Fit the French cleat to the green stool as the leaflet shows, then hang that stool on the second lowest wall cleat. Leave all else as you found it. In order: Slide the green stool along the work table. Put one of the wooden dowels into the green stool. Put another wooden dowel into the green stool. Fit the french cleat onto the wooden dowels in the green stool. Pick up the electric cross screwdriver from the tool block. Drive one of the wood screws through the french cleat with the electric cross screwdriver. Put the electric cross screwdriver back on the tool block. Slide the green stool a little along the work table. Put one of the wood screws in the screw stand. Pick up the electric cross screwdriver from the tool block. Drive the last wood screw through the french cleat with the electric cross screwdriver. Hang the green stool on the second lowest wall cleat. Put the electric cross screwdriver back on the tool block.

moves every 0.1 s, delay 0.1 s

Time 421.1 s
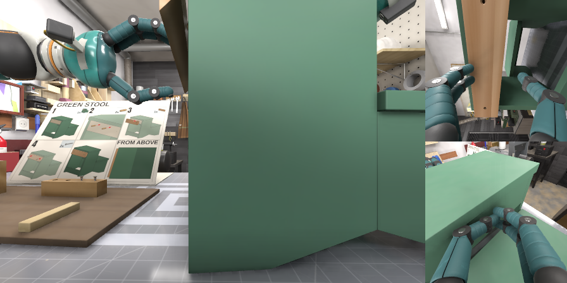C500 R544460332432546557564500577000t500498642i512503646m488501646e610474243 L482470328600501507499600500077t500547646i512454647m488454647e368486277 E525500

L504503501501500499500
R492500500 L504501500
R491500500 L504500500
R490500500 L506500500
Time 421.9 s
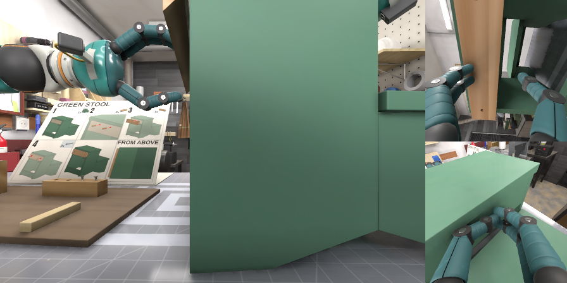C500 R544460332432546557564500577000t500499642i512504646m488501646e610474243 L485470329600498507502600501077t500547646i512454646m488454646e369489279 E525500

R484500500 L512500500
R483500500 L513500500
R482500500 L514500500499501504500i500499502m500500502
R481500500 L515500499
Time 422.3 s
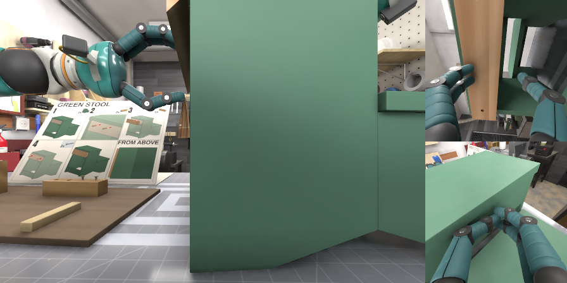C500 R544460332432546557564500577000t500500642i512504646m488502646e610475243 L486470329600496507504600501076t500547646i512454645m488454645e370490280 E525500

R480500499 L516500499
Lm500499503
Li500499503
hold
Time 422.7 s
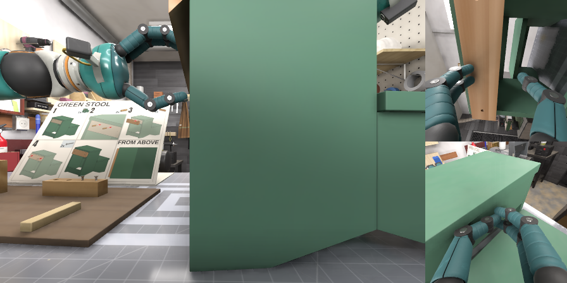C500 R544460332432546557564501577000t500500642i512505646m488502646e610475243 L486470329600494507506600501076t500547646i512454645m488454646e370491280 E525500

Lm500499503
hold
Li500498503
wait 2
R480500499 L516499497
hold
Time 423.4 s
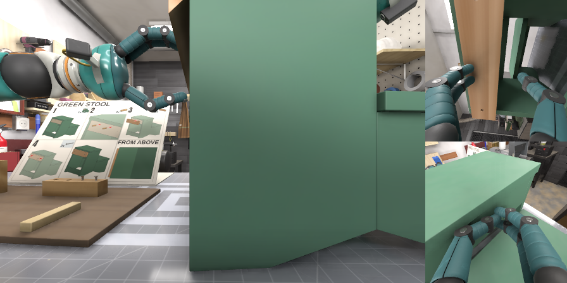C500 R544460332432546557564501577000t500500641i512505646m488502646e610475243 L486471330600494507506600501076t500547646i512454646m488454647e371492280 E525500

L516499497
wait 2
R489500500 L508499496
R496500500 L499499496m500498502
R498500500 L492498496
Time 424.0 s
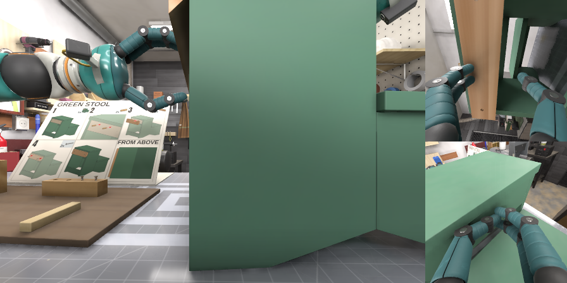C500 R544459332431546556564501577000t500499642i512505647m488502646e610475243 L485471329600495507505600500077t500547646i512453648m488453648e370490279 E525500

L486499497
L481500499500499503500i500501499m500501499
L481500500i500502498m500502498
L488500500e498510494
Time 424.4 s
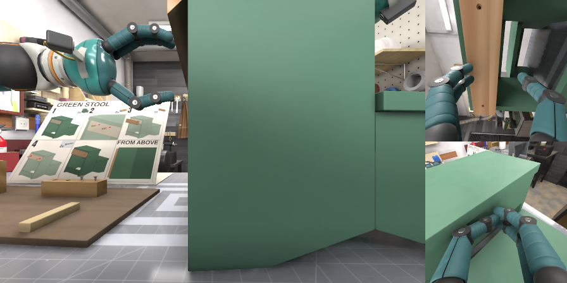C500 R544459332432546557564500577000t500498642i512504647m488501646e610474243 L479470328600500507500600500078t500547646i512453648m488453648e367489274 E525500

Le502514501
L499500500t500498500i500502500m500502500e503513502
L499502501505503504500t500496500i500504500m500505500e504503506
R497498499 L500502501510506508500i500504500
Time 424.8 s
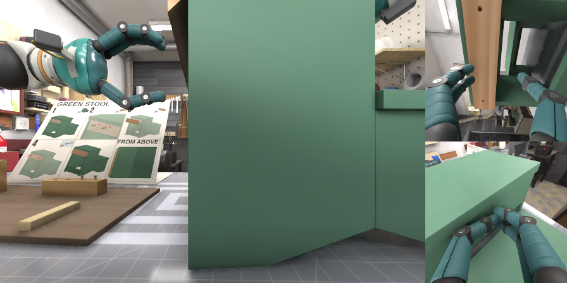C500 R544460332432547557564500577000t500498642i512504647m488501646e610474243 L478471328600501506499600501075t500546646i512455647m488455647e368493275 E525500

L499506503512506510500t500496500i500504500
L498505504513507511500t500496500m500503500
L496504504512507511500t500499500m500501500
L494503504512507510500
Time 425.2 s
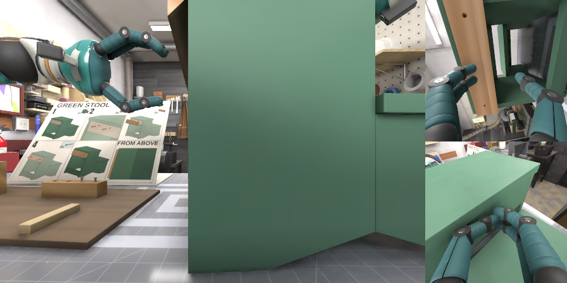C500 R544460332432546557564500577000t500498642i512503647m488501646e610474243 L477473329599514499486597518067t500542646i512459647m488459647e369489279 E525500

L492504505512507510500
L491505506512508511500
L488505507512508511500
L485505507512507511500
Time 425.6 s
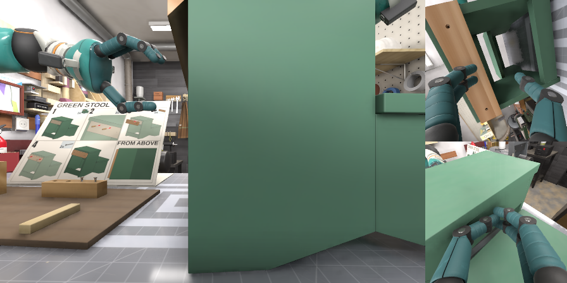C500 R544460332432546557564500577000t500498642i512503647m488501646e610474243 L473476331594533491473588540066t500542646i512459647m488459647e372480283 E525500

L482506508511507511500
L480505509511508512500
L477505509511508512500
L474505509510508512500
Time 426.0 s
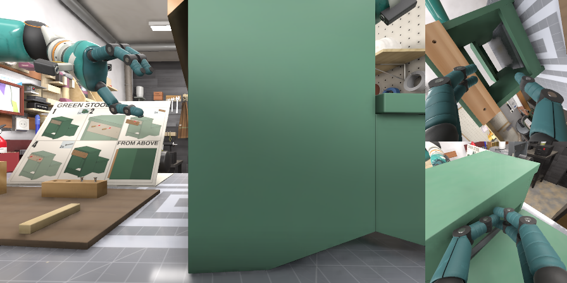C500 R544460332432546557564500577000t500498642i512503647m488501646e610474243 L466478334587548488466576556066t500542646i512459647m488459647e373474284 E525500

L471505510510508512500
L467504510510508513500
L465503509509508513500
L462501509509508513500
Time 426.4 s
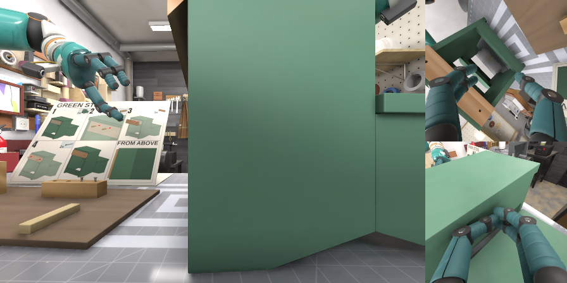C500 R544460332432546557564500577000t500498642i512503647m488501646e610474243 L453480339574565487461559571066t500542646i512459647m488459647e375467285 E525500

L459500508509509513500
L457499507509509513500
L455497506509508513500
L453496505509509513500e501485493
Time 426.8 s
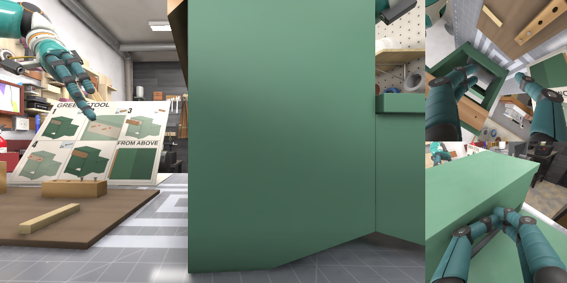C500 R544460332432546557564500577000t500498642i512503647m488501646e610474243 L432480343557582488462538584066t500542646i512459647m488459647e376461284 E525500

L452494503508509513500e502483493
L453492502508509513500e502483492
L452490501509509513500e503477488
L452490499508510513500e505468483
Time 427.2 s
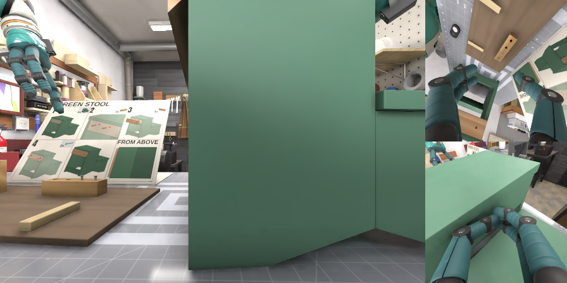C500 R544459332432547557564500577000t500498642i512503647m488501646e610474243 L410476344538592493469520593066t500542646i512459647m488459647e377451280 E525500

L453489498508510513500e508465481
L454489498508510513500e510467482
L455488497508510513500e507477485
L455487496507511513500e503486487
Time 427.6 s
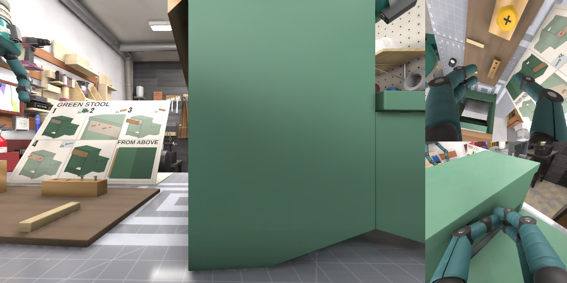C500 R544459332432547557564500577000t500498642i512503647m488501646e610474243 L389471343519598500481503598066t500542646i512459647m488459647e380439272 E525500

L456487495507511512500e500491489
L458486494506511512500
L463489493504510511500
L470490493503508510500
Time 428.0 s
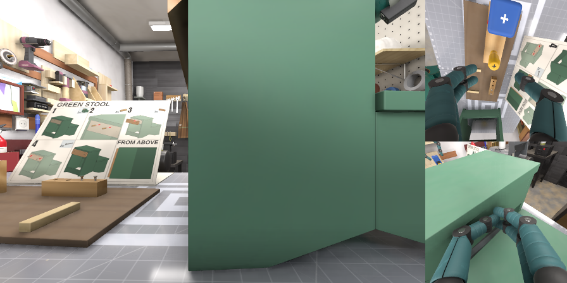C500 R544459332432547557564500577000t500498642i512503647m488501646e610474243 L372466341504600507496493600066t500542646i512459647m488459647e380436269 E525500

L478494495502505507500
L484496496501504505500
L489497498501503504500
L494498499
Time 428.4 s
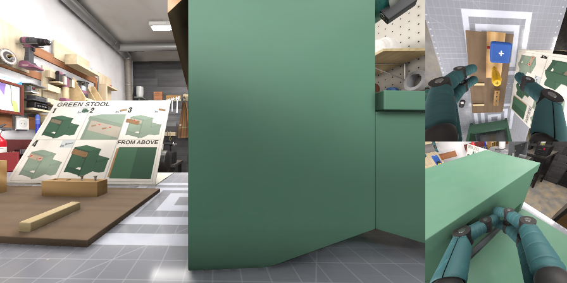C500 R544459332432547557564500577000t500498642i512503647m488501646e610474243 L361462338494599511506490599066t500542646i512459647m488459647e380434266 E525500

hold
L498500500
hold
hold
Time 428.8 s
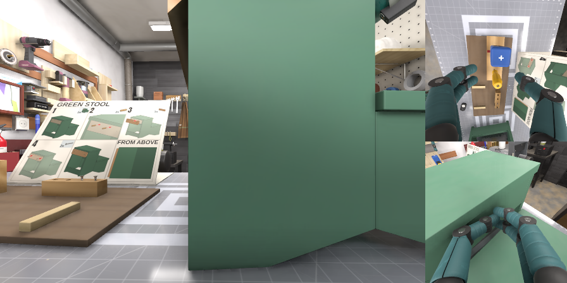C500 R544459332432547557564500577000t500498642i512503647m488501646e610474243 L359461338492599511507489599066t500542646i512459647m488459647e380434265 E525500

hold
L492507504498500498500t500498500i500502500m500502500
L484514508495500497500t500494499i500504499m500504499e503511523
L483518508494499496500t500497500i500502500m500502500e506511525
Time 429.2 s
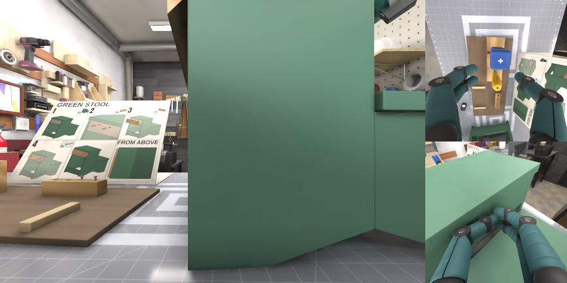C500 R544460332432547557564500577000t500498642i512503647m488501646e610474243 L356464340494600508507493599063t500540645i512461647m488461647e380436270 E525500

L485519506495499496500t500499500i500501500e506510522
L490523504497499498500e502507510
L496529502498500499500i500501500m500501500e496503498
L500531501499500498500
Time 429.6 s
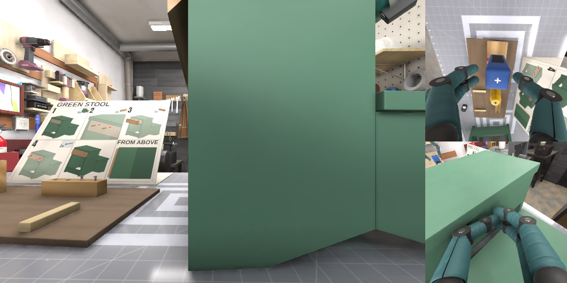C500 R544459332432547557564500577000t500498642i512503647m488501646e610474243 L353474342498600502506498600060t500539645i512462647m488462647e381440275 E525500

L500531500499500498500t500499500i500502500m500502500
L500527500t500497500i500502500m500502500
L500519500t500499500
L500510500
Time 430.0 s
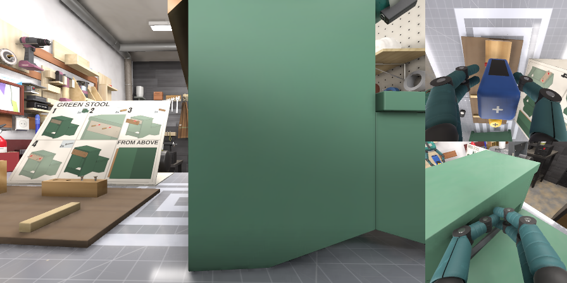C500 R544460332432547557564500577000t500498642i512503647m488501646e610474243 L353485342500600501506499600058t500537645i512463647m488463647e379441273 E525500

hold
hold
Lt500498500i500503500m500502500
Lt500495500i500505500m500505500
Li500505500
